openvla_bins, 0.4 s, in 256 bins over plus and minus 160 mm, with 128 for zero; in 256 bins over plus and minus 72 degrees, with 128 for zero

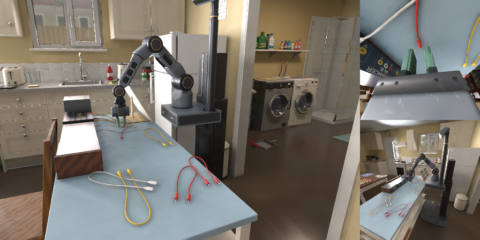R -337 27 1304, 4 99 13, 94 -9 34, 22. Base. Camera 472, 1 -96 -28

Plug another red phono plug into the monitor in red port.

127 133 129 128 128 128 59 128 128 128
